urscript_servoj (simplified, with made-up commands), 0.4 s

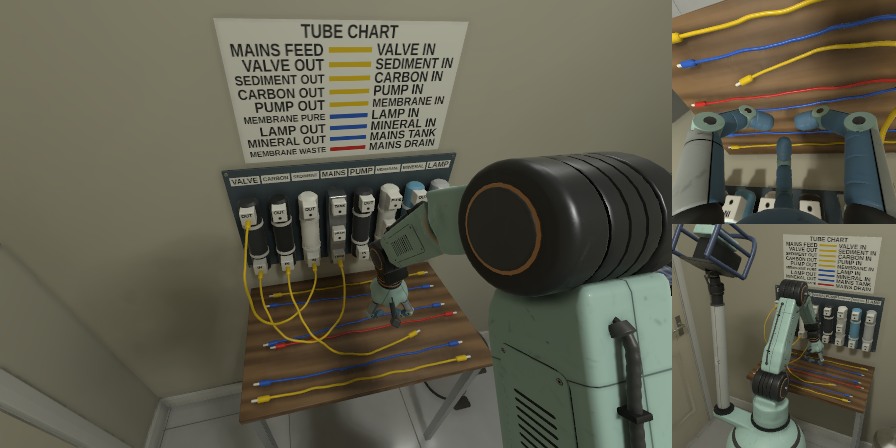R joints -3 22 113 -15 32 -37, 464 -6 937, 12 -12 -99, 61 79 -3, 26, tips 0 -21 132, 18 11 133, -18 11 133. Torso joints 281. Base. Head -8 36. Camera 58 198 1547, 80 -11 -59, -14 -99 0
servoj([-0.0568, 0.3818, 1.9661, -0.2617, 0.5648, -0.6429])
rq_move(208)
set_thumb([0.000, -0.021, 0.132])
set_index([0.018, 0.011, 0.133])
set_middle([-0.018, 0.011, 0.133])
set_torso([0.281])
set_base([0.000, 0.000, 0.0000])
set_head([-0.1416, 0.6279])

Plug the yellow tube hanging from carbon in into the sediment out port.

servoj([0.0930, 0.5395, 1.8845, -0.2905, 0.5630, -0.3619])
rq_move(207)
set_index([0.019, 0.010, 0.133])
set_head([-0.1399, 0.6288])
